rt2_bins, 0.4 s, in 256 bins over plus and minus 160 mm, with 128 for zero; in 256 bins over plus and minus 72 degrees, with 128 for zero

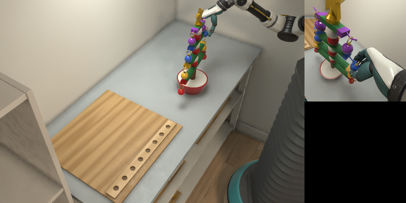R 524 -338 256, 4 29 -96, 100 0 4, 28, tips 15 26 124, 22 68 125, 4 69 125, -13 64 122, -28 66 109. Base. Camera 552 978 1074, 12 -70 -70, -99 -17 0

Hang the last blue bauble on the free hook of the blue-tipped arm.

0 133 140 120 128 128 128 220 128 128 128 128 128 128 128 128 128 128 128 128 128 128 128 128 128 128
